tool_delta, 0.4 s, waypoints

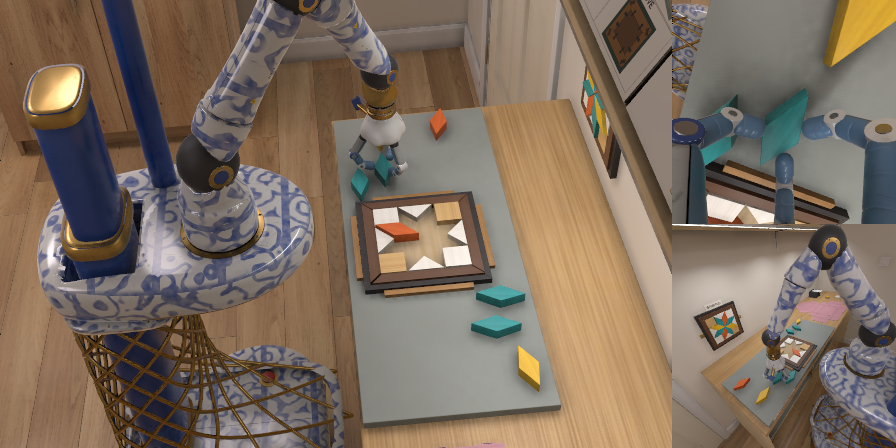R 6 1392 1537, 1 100 0, 100 -1 7, 37, tips 0 -27 133, 22 13 133, -22 14 133. Base. Camera 2230, -5 71 70, 100 7 0

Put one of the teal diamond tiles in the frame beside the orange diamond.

R496501485500500499484t500504498i496497497m504497497 B500500500
